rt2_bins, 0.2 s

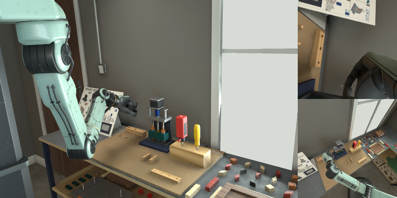R 651 276 187, 58 -52 -62, 71 70 7, 0, tips 22 46 129, 25 62 131, 8 54 78, -13 50 69. Base. Camera -233 -786 641, 66 71 -26, 72 -69 -6

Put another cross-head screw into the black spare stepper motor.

0 135 118 147 109 105 124 254 128 128 128 128 128 128 128 128 128 128 128 128 128 128 128
